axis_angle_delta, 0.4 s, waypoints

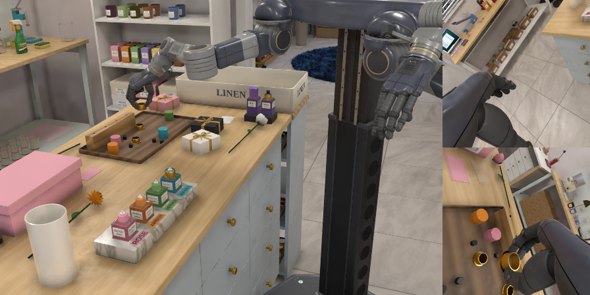R 366 -590 163, -11 -28 -95, 89 -46 3, 23, tips 15 27 124, 24 66 125, 6 64 125, -10 43 56, -22 42 51. L 356 400 350, 0 0 -100, -100 0 0, 96, tips 15 12 123, 21 -106 124, 4 -106 125, -13 -107 122, -28 -104 102. Base. Camera 1259 902 737, -59 -70 -40, -75 66 -3

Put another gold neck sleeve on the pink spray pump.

right position: 7.6 10.1 -0.1; rotation: 0.02 0.00 1.00 13.2; gripper: 0.8; thumb: 0.1 1.3 -0.4; index: -0.1 -0.5 -0.1; middle: 0.0 -0.8 -0.3; ring: 0.0 0.0 0.0; little: 0.0 0.0 0.0
left position: 0.0 0.0 0.0; rotation: -0.99 -0.03 -0.15 0.1
base: 0.0 0.0 0.0
